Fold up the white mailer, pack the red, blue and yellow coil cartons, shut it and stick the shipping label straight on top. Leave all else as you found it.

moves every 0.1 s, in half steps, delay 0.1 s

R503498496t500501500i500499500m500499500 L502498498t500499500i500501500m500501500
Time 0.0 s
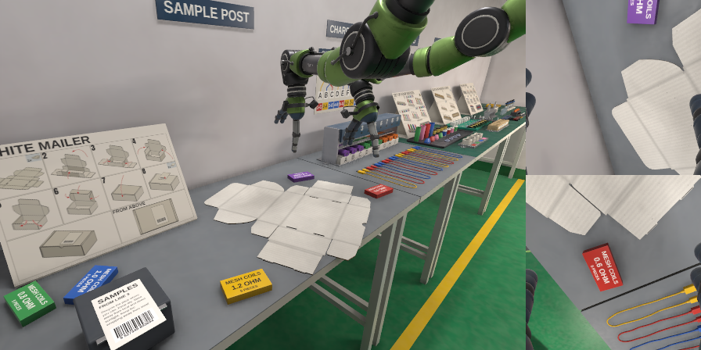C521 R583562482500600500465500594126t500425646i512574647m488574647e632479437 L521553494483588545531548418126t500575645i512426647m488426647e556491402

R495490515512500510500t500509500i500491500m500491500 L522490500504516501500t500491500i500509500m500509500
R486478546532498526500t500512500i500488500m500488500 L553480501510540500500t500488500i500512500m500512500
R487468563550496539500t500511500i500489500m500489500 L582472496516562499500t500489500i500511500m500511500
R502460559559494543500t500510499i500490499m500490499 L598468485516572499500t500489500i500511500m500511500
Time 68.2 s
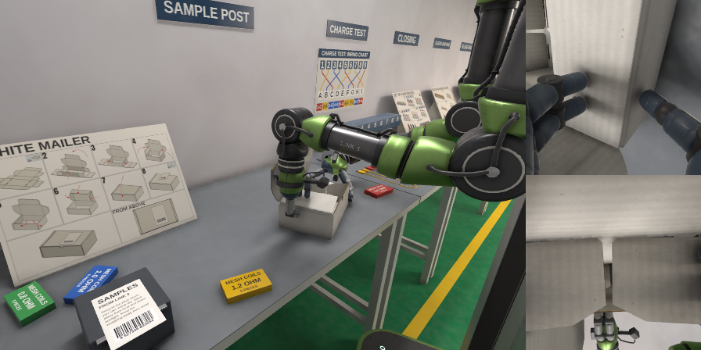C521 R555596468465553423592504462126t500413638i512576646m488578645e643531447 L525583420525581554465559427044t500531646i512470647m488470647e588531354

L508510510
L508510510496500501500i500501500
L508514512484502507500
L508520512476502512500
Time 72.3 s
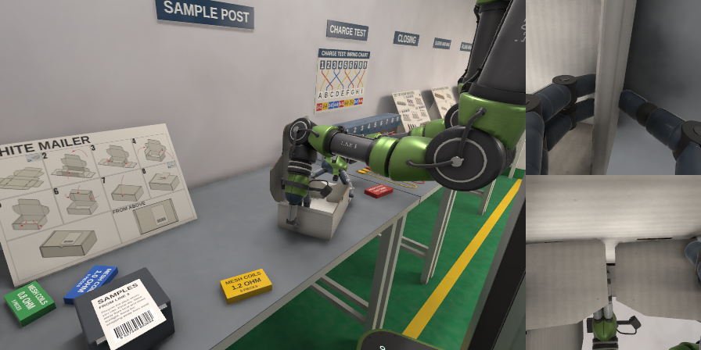C521 R555596468466553422592504462126t500416639i512567649m488578645e643531447 L525597419507599516457517411012t500511641i512482645m488482645e584530360

L503514492494500501500
L503516492494500501500t500489496i500516495m500515495
L505516495494500501500
L505518495494500501500t500488495i500516494m500515494
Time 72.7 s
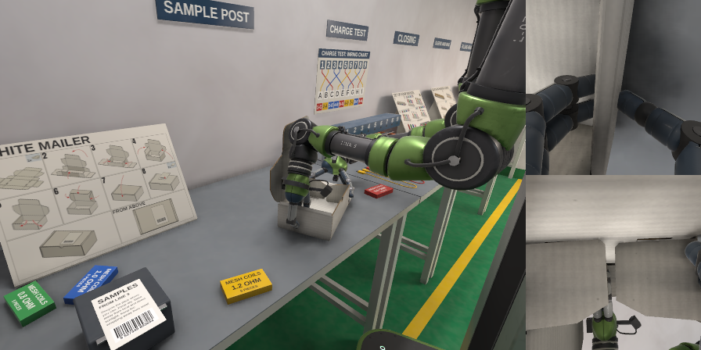C521 R555596468466553422592504462126t500416639i512567649m488578645e643531447 L525597418506599513457514411009t500510641i512484645m488484645e583530361

L505518495494500501500t500487494i500516494m500515494
L505520495494500501500
L505518495496500501500
hold
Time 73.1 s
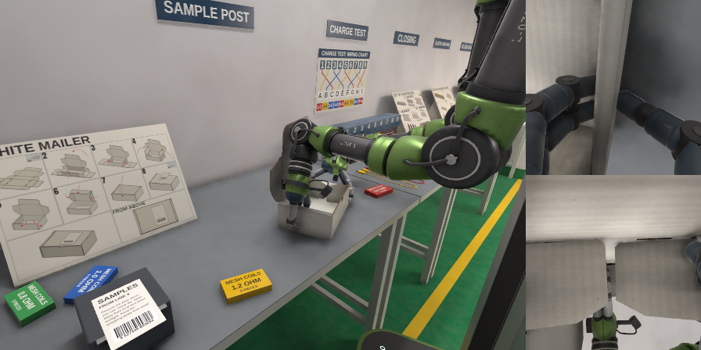C521 R555596468466553422593504462126t500415639i512567649m488578645e643531447 L524598418505599510457511410007t500509640i512485644m488485644e583530362

hold
hold
hold
Rt500515506
hold
hold
hold
Rt500516507i500479504m500485505
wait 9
Rt500510505i500488503m500491503
Rt500502501i500498501m500499501
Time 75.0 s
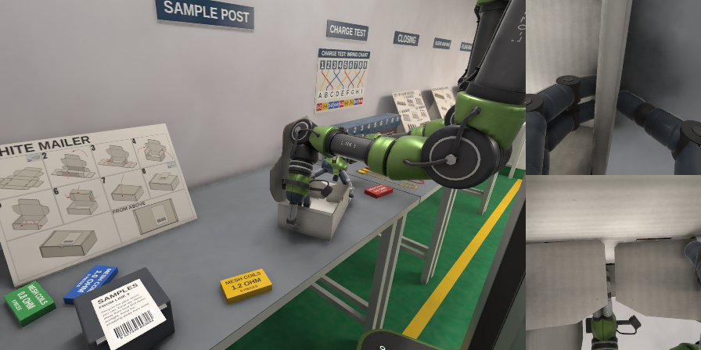C521 R555596468466553422593504462126t500415639i512567649m488577645e643531447 L524598418504599510457511410007t500509640i512485644m488485644e583530362

Rt500499499i500501500m500501499
Rt500497498i500503499m500502499
Rt500496497i500504498m500503498
Rt500493495i500511494m500508494
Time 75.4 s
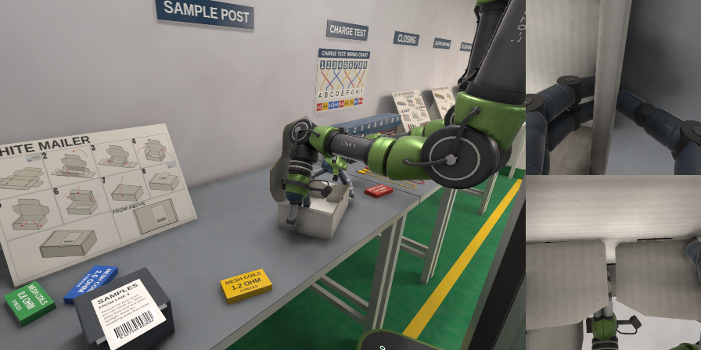C521 R555596468466553422592504462126t500413638i512568649m488580644e643531447 L524598418504599510457511410006t500509640i512486644m488486643e583530362

Rt500486491i500524487m500516489
Rt500490493i500528482
Rt500496498i500519488m500509494
Rt500503501i500508494
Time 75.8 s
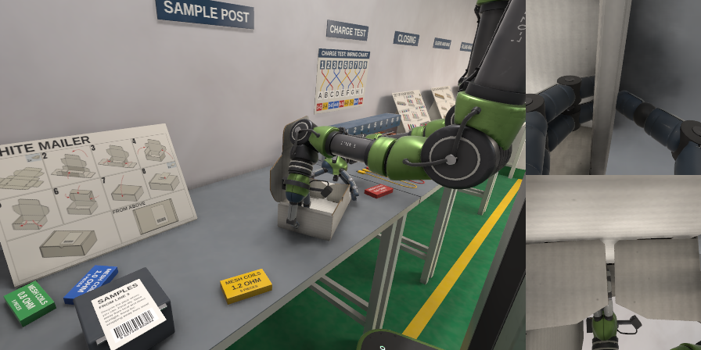C521 R555596468466553423592504462126t500401630i512594634m488595634e643531447 L524598418504599510457511410006t500509640i512486644m488486643e583530362

Rt500503502i500501499
hold
R506492509500498500500
R519472532498494498500
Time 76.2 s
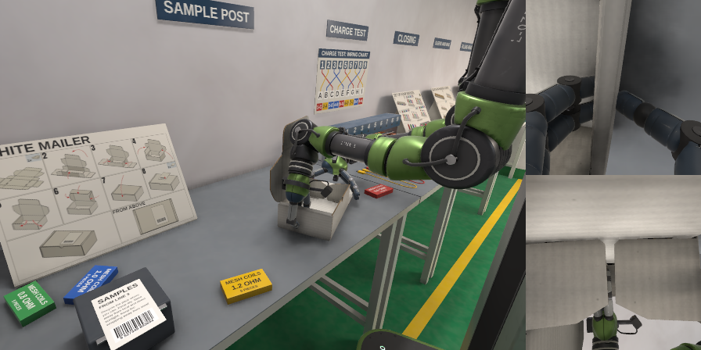C521 R555596468466553422592504462126t500404631i512594633m488595633e643531447 L524598418504599510457511410006t500509640i512486644m488486643e583530362

R532450559497490495500
R540436574497488493500
R540438572497488493500
R528458550
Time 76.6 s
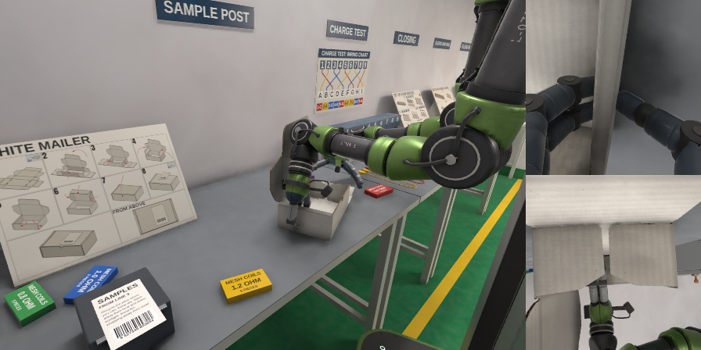C521 R560589476470553420594502466126t500404632i512594633m488595633e641531449 L524598418504599510457511410005t500509640i512486644m488486643e583530362

hold
R505492507
hold
hold
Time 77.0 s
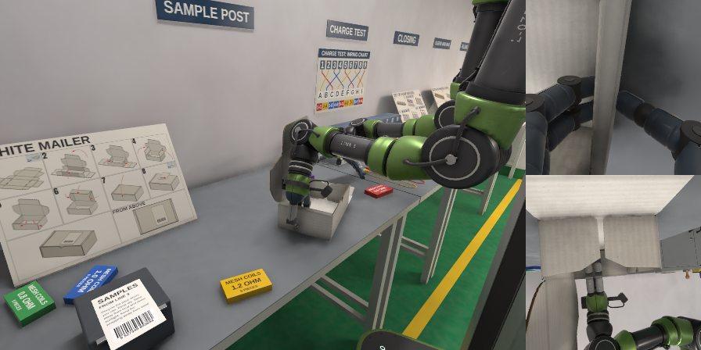C521 R562585481473553419595500469126t500404632i512594633m488595633e639531452 L524598418504599510457511410005t500509640i512486644m488486643e583530362

hold
hold
hold
R502498498
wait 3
R544470494507494497500t500506504i500493505m500494503
R583440488513488496500t500512508i500488508m500489507
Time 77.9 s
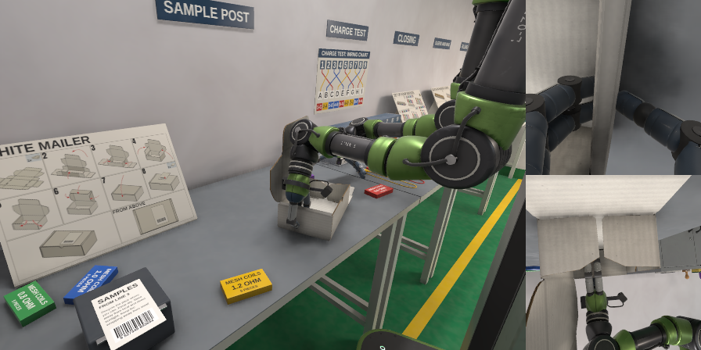C521 R563584481474553419595500469126t500405632i512593634m488594634e640531451 L524598418504599510457511410005t500508639i512487644m488486643e583530362

R618414486519482495500t500511508i500488508m500489507
R623408493525478496500t500512508i500487508m500487508
R596424533544468504500t500511507i500488507m500488507
R557444577565456513500t500512505i500489505m500489506
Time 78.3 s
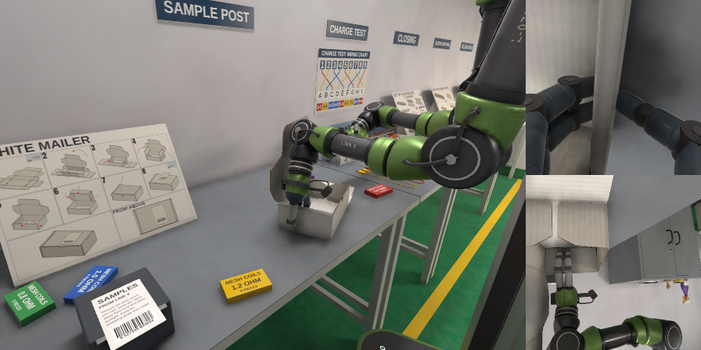C521 R580572480482562424597501478126t500418641i512580643m488582642e644530442 L524598418504599510457511410005t500508639i512487644m488486643e583530362

R514466614583446523500t500512503i500489503m500491504
R488480628593436527500t500511501i500489501m500491502
R472488625598430530500t500513500i500488500m500486501
R466494614598422530500t500512500i500489500m500488500
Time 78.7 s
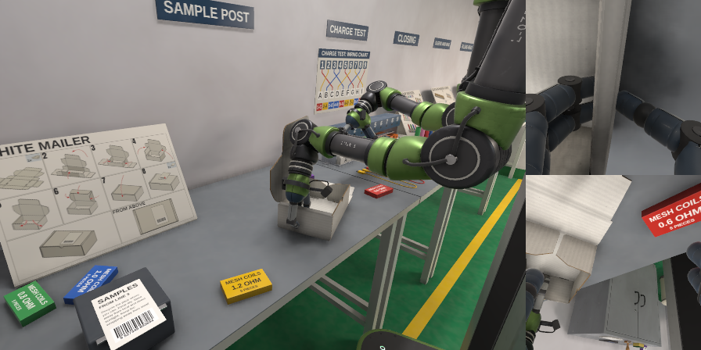C521 R583568497491589455598516511117t500433645i512566647m488569647e642531446 L524598418504599510457511410005t500508639i512487644m488486643e583530362

R463496595596416529500t500512500i500489500m500489500
R463498573594412529500t500512500i500489500m500489500
R461500550590406528500t500512500i500489500m500488500
R461502528587402526500t500512500i500489500m500489500
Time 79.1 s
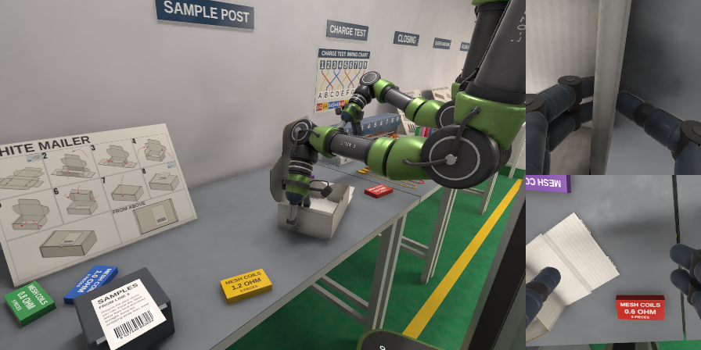C521 R577568514485599501578511561088t500448645i512552647m488554647e640531450 L524598418504599510457511410005t500508639i512487644m488486643e583530362

R459502503581396524500t500512500i500488500m500489500
R459504481577394522500t500512500i500488500m500488500
R457502456571390523500t500512500i500488500m500488500
R458504438567388522500t500512500i500488500m500488500
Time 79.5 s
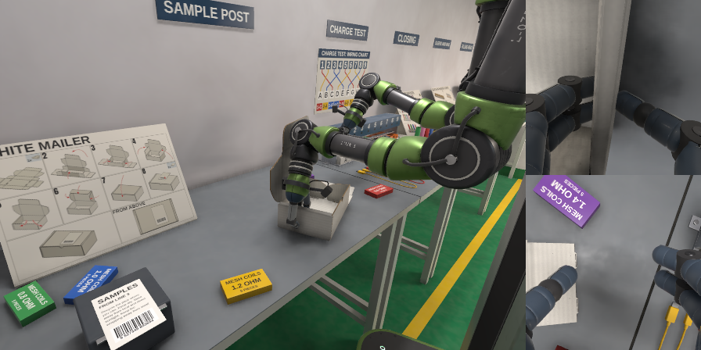C521 R570568515463588530533482593059t500462646i512538647m488540647e643531445 L524598418504599510457511410005t500508639i512487644m488486643e583530362

R461504420561384521500t500512500i500488500m500488500
R466504407557382520500t500512500i500488500m500488500
R472504392553378520500t500512500i500487500m500487500
R478504382551378519500t500512500i500487500m500487500
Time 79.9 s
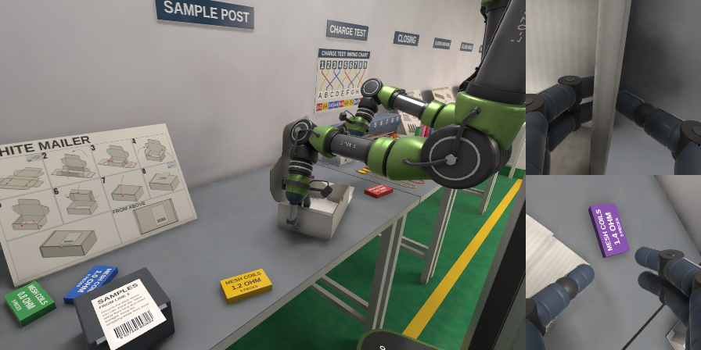C521 R563568503434571524478451584031t500477646i512524647m488526647e649530439 L524598418504599510457511410005t500508639i512487644m488486643e583530362

R487502376547376519500t500505500i500489500m500487500
R494502373546376518500t500505500i500494500m500494500
R504502375542374518500t500501500i500499500
R511502378540374517500t500506498i500496498m500497498
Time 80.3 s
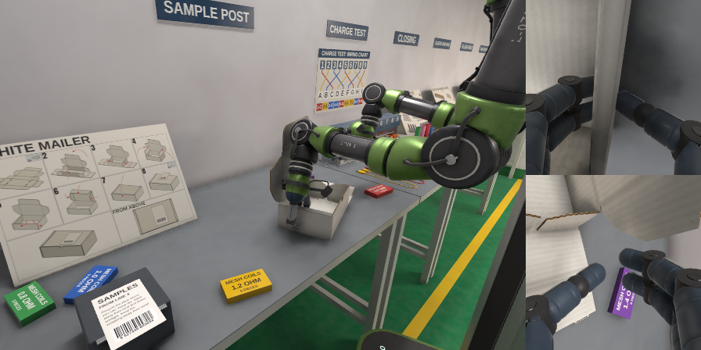C521 R561568482421561492441429538011t500486646i512513647m488514647e656528435 L524598418504599510457511410005t500508639i512487644m488486643e583530362

R522502388536372516500t500501500i500498500m500499500
R526500397534374516500t500504499i500496499m500496499
R531502414530382513500t500507497i500494498m500494498
R527502430527394511500t500499500i500501500m500499500
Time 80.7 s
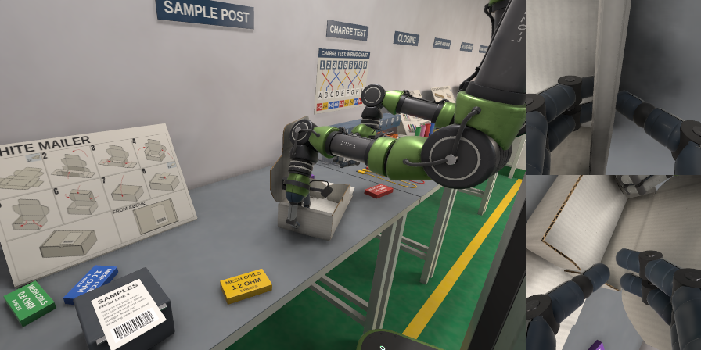C521 R565569462439561449445421472002t500491644i512509646m488510646e660528437 L524598418504599510457511410005t500508639i512487644m488486643e583530362

R510510431520410512500t500497501i500502501
R485518424512426512500
R457526419502450511500
R437532418494474509500
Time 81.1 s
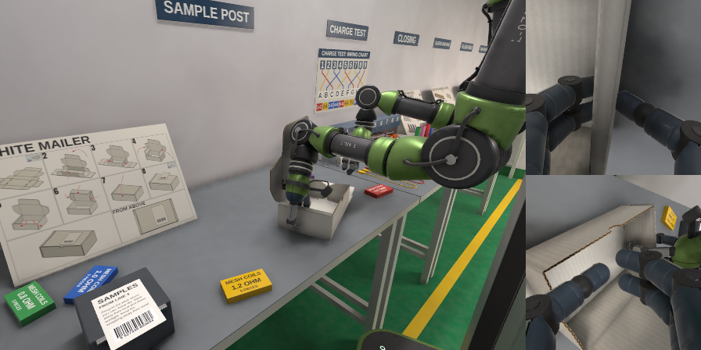C521 R566571451461563433467423446005t500488645i512511647m488511646e659528441 L524598418504599510457511410005t500508639i512487644m488486643e583530362

R425534420488490508500
R419536421486498510500
R416536422484500509500
R425532430486502508500
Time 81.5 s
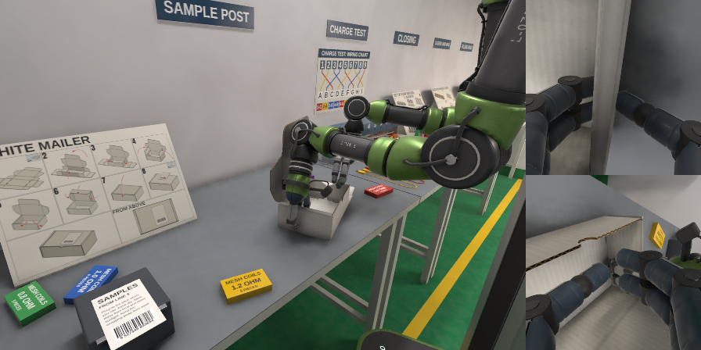C521 R553577437463557426476418449006t500488645i512511647m488511646e652530448 L524598418504599510457511410005t500508639i512487644m488486643e583530362

R448522452
hold
hold
R498500498498502502500
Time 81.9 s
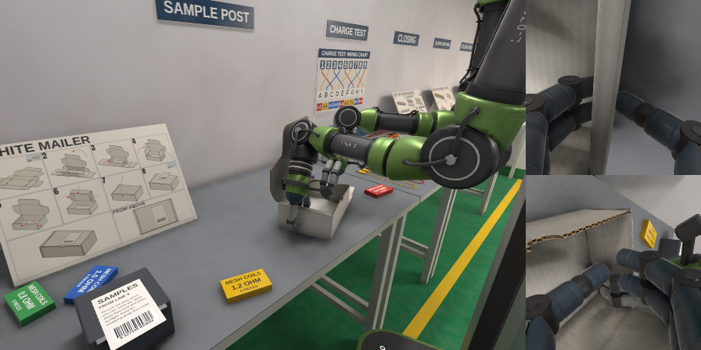C521 R546580431462553424477415452006t500488645i512511647m488511646e648531450 L524598418504599510457511410005t500508639i512487644m488486643e583530362

hold
hold
hold
R491504482500500498500
R480508464
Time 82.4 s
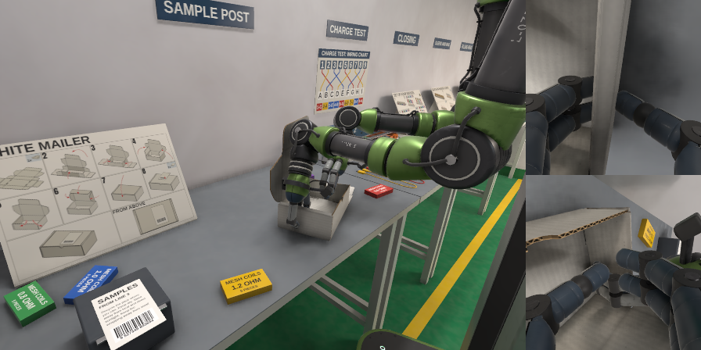C521 R546579431461552424477415453006t500488645i512511647m488511646e648531450 L524598418504599510457511410005t500508639i512487644m488486643e583530362

R471512448
R468512441
R468512441
R471512444500500498500
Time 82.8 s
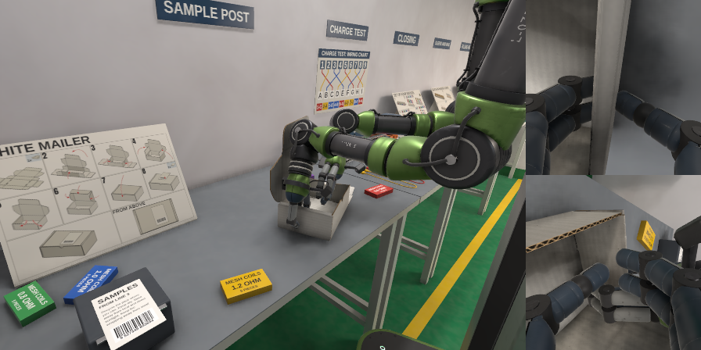C521 R541581423462553424476415453006t500488645i512511647m488511646e643531451 L524598418504599510457511410005t500508639i512487644m488486643e583530362

R479516460
R490520478
R497522493 L505518497
R500520502 L507522497
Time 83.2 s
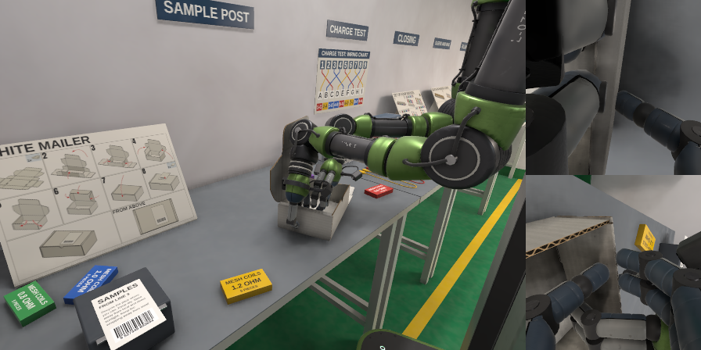C521 R538584417462553424475415453006t500488645i512511647m488511646e640531451 L524598418504599510457511410004t500508639i512487644m488486643e583530362

R502518502 L507524497
R504520503 L507526497
R502524502m500497500 L507530497
R502526502i500495498m500495499 L505532497
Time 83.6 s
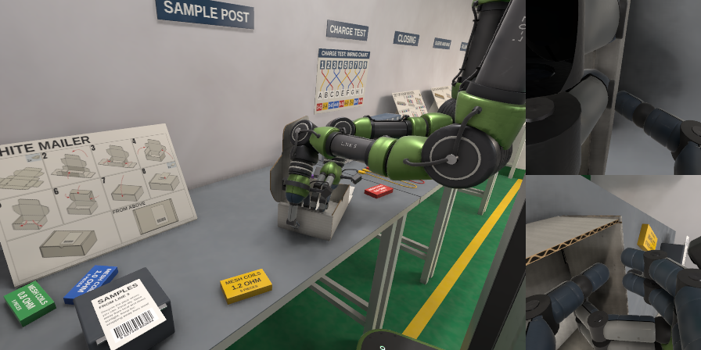C521 R538586417462552424476415453011t500488645i512516648m488516647e640531451 L524599418504599510457511410003t500508639i512488643m488487643e583530362

R502528502i500492498m500492499 L504530499
R504530503i500489497m500489498 L504530499
R504530503i500487497m500487497 L504530499
R504532503i500483495m500483495 L504526499
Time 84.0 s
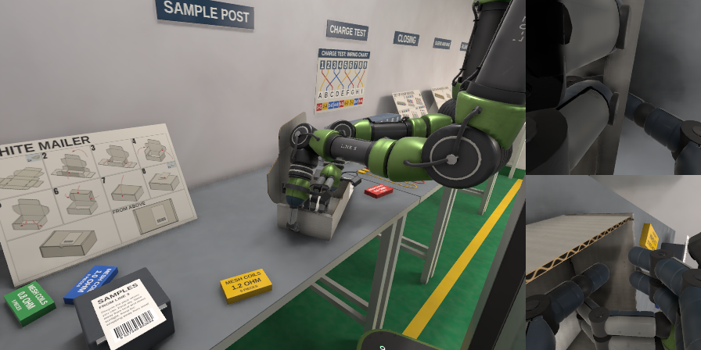C521 R538587418461551423477414454016t500488645i512522649m488522649e640531451 L525601418504599510457511410004t500508640i512488643m488488643e583530362

Ri500479494m500479494 L504524499
R504528501i500476492m500476492
Ri500472491m500473491 L504524499
Ri500470489m500470489
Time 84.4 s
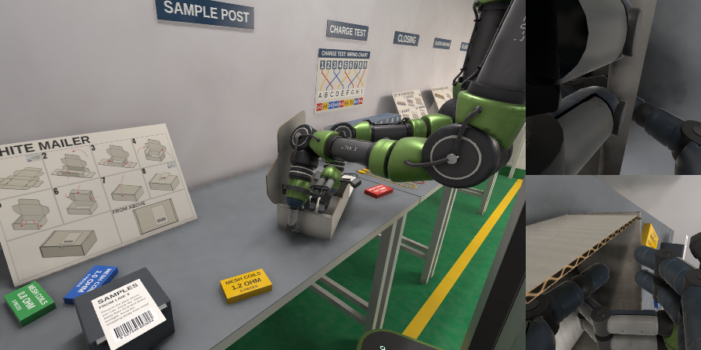C521 R538588418461550423478413455020t500488645i512525650m488525650e640531451 L525601418504599510457511410004t500509640i512489643m488488642e583530362

Ri500468488m500468488
Ri500466487m500466487
R504524501i500464485m500464485
R504514501i500463484m500463484
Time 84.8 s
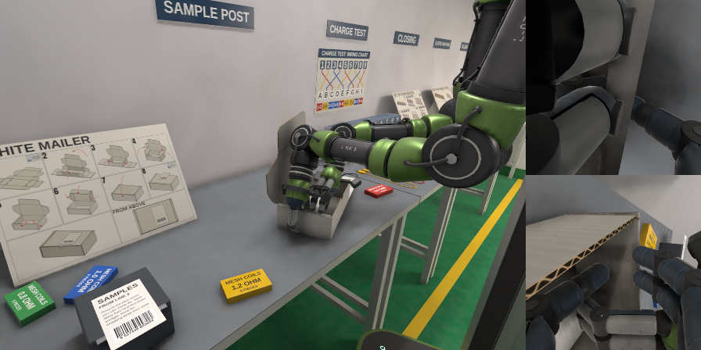C521 R538588418461549423478413456018t500488645i512523650m488523650e640531451 L525601418504599510457511410004t500509640i512489642m488488642e583530362

R504504503i500462483m500462483
R504494503i500463482m500463482
R504488501i500466483m500467483
R504484501i500469483
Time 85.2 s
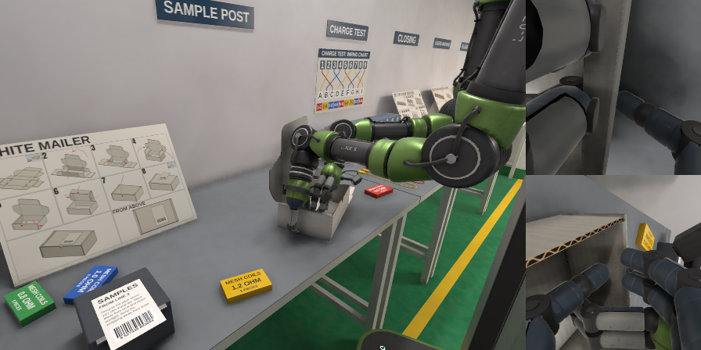C521 R538586418461550423478413455007t500488645i512512647m488512647e641531451 L525601418504599510457511410003t500509639i512489642m488488642e583530362

R504484501
R498482498i500502501m500502501
Ri500517508m500517508
R498494498i500520509m500519509
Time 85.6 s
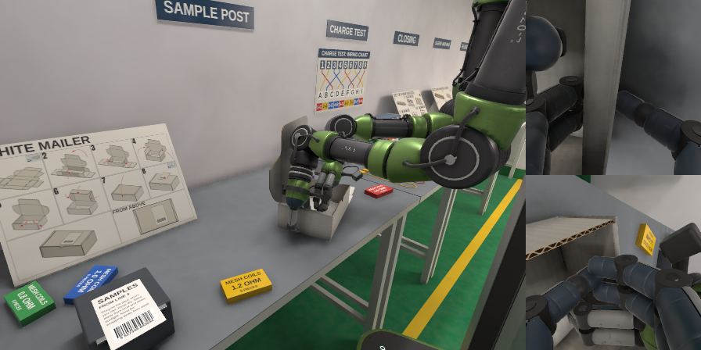C521 R539583418462553424476415453000t500485646i512492638m488492638e641531451 L525601418504599510457511410003t500508639i512488642m488488642e583530362

Ri500516507m500516507
hold
hold
hold
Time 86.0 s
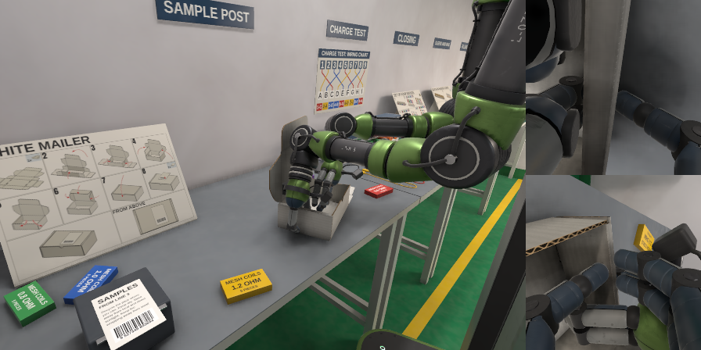C521 R539582417462553424476415453005t500487645i512510646m488510646e641531451 L525601418504599510457511410003t500508639i512488642m488488642e583530362

hold
R498502502
hold
hold
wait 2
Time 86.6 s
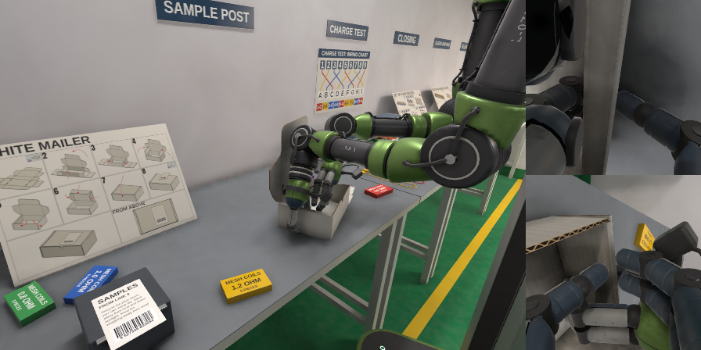C521 R538582418462553424476415453006t500487645i512511646m488511646e641531451 L525601418504599510457511410003t500508639i512488642m488488642e583530362

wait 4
R500510500
R500520500
R500524500
R500522502 L502522498
R500520502
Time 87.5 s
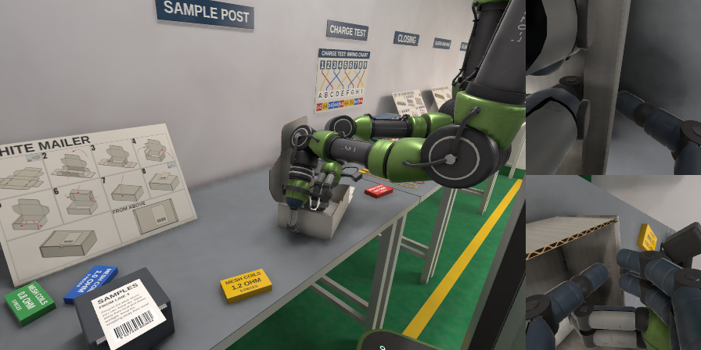C521 R538585418462553424476415453006t500487645i512511646m488511646e641531451 L525601418504599510457511410003t500508639i512488642m488488642e583530362

R501520504 L503524496
R501522504
R502524502m500495499
R500526502i500493498
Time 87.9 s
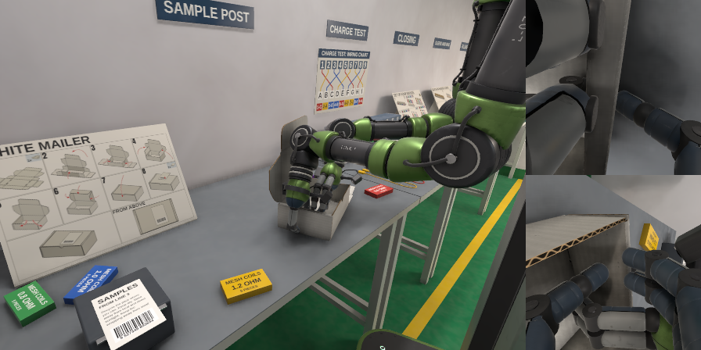C521 R539586418462552424476415453012t500487645i512517648m488517648e641531451 L525601418504599510457511410003t500508639i512488642m488488642e583530362

R500530502i500490498m500490498 L502526498
R500532502i500487497m500487497
R500534500i500484496m500484496
Ri500480494m500480494
